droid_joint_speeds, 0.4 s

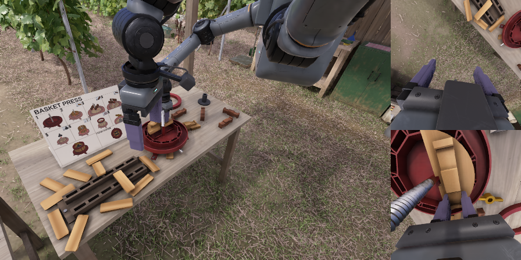R joints 66 16 -112 63 -55 -8 -101, 492 -137 904, 0 0 -100, 87 -50 0, 28. L joints 1 123 -4 131 -65 23 135, 323 425 1305, 0 0 -100, 0 -100 0, 94. Torso joints 657. Base. Camera 156 756 1610, 13 -76 -63, -97 -23 8

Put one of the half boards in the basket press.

[-0.04, -0.01, -0.01, 0.01, 0.05, -0.05, 0.02, 1.00, 0.00, 0.00, 0.00, 0.00, 0.00, 0.00, 0.00, 0.00, 0.000, 0.000, 0.000, 0.000]
